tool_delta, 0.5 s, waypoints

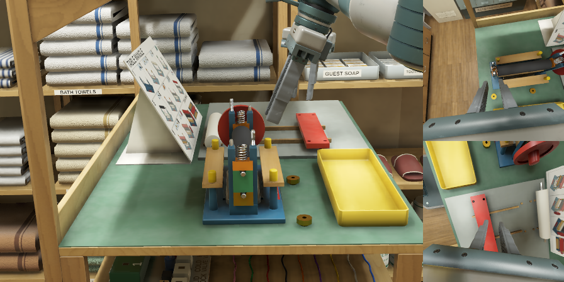R 224 364 1503, -11 99 1, -91 -10 39, 30. L 104 286 1042, -39 92 1, 4 1 100, 31. Base. Camera 504, -1 31 95, 100 4 0

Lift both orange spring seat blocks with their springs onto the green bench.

R631520450484513576500 L506506500499503500500 B500500500
